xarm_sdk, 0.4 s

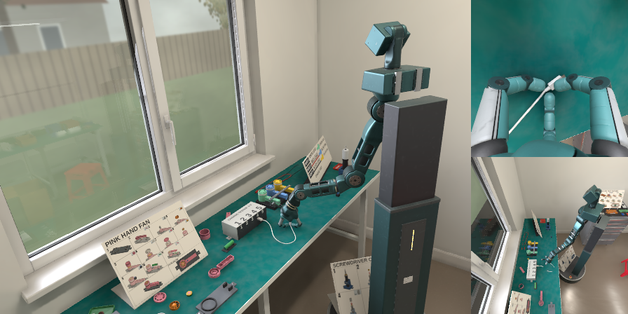R 298 361 763, 36 -15 -92, 10 -98 20, 17, tips 0 -17 136, 15 8 136, -15 8 136. Base. Camera -1171 924 1803, 91 -19 -37, -24 -97 -10
arm.set_servo_cartesian([297.9, 361.3, 762.9, 167.9, -19.6, 9.7])
arm.set_gripper_position(98)
arm.move_thumb(0.0, -16.6, 136.2)
arm.move_index(14.7, 8.5, 136.2)
arm.move_middle(-14.7, 8.5, 136.2)
base.move(0.0, 0.0, 0.0)

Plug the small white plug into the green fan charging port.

arm.set_servo_cartesian([296.9, 361.3, 760.3, 168.7, -18.8, 9.4])
arm.set_gripper_position(117)
arm.move_thumb(0.0, -18.0, 136.8)
arm.move_index(14.9, 8.4, 136.2)
arm.move_middle(-18.0, 10.1, 138.1)
base.move(0.1, 0.0, 0.0)
